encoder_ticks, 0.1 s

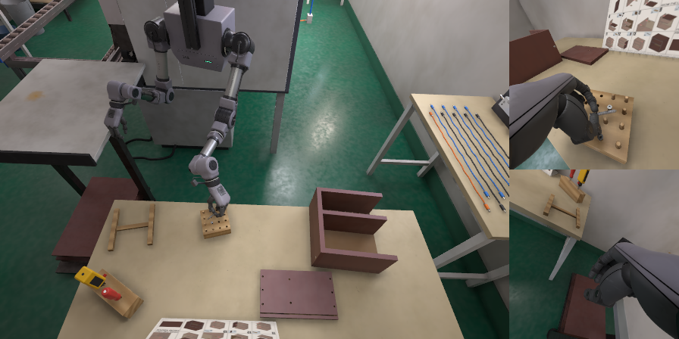R joints 7 3 126 3 -96 3, 464 -278 909, 0 2 -100, 100 -1 0, 20, tips 15 29 124, 22 65 125, 5 64 126, -11 40 66, -27 38 60. L joints 37 -3 53 -35 -61 90, 703 316 827, 38 -13 -91, -33 -95 0, 0, tips 15 -37 109, 21 -52 110, 5 -44 67, -12 -41 60, -27 -39 54. Torso joints 431. Base. Camera 1172 610 1855, -59 -15 -79, -29 96 3
2125,2081,3482,2083,958,2077,20,15,29,124,22,65,125,5,64,126,-11,40,66,-27,38,60,2469,2016,2648,1645,1359,3071,0,15,-37,109,21,-52,110,5,-44,67,-12,-41,60,-27,-39,54,431,0,0,2048

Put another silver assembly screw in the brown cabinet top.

2125,2081,3482,2083,958,2077,20,15,29,124,22,65,125,5,65,125,-12,40,66,-27,38,60,2472,2013,2705,1660,1308,3033,0,16,-41,107,21,-49,108,5,-44,67,-11,-41,59,-27,-39,54,431,0,0,2048
